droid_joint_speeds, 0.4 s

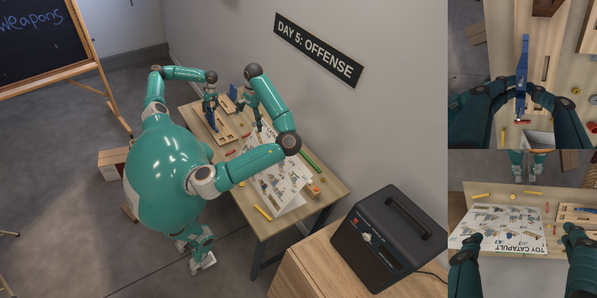R joints 117 48 -51 100 117 -115 -2, 365 -63 406, 0 0 -100, 0 100 0, 126, tips 0 -75 146, 12 74 147, -12 74 147. L joints 67 86 -50 113 -85 91 38, 407 345 143, -6 1 -100, 99 -11 -6, 7, tips 0 11 145, 12 -13 146, -12 -13 146. Torso joints 462. Base. Camera -215 -740 1204, 36 55 -75, 83 -56 -1

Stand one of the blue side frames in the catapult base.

[0.00, -0.01, 0.00, -0.01, 0.00, 0.00, -0.01, 0.00, 0.000, 0.000, 0.000, 0.000, 0.000, 0.000, 0.000, 0.000, 0.000, -0.07, -0.04, -0.04, -0.01, -0.08, -0.07, 0.00, 1.00, 0.000, 0.000, 0.000, 0.000, 0.000, 0.000, 0.000, 0.000, 0.000, 0.000, 0.000, 0.000, 0.000]
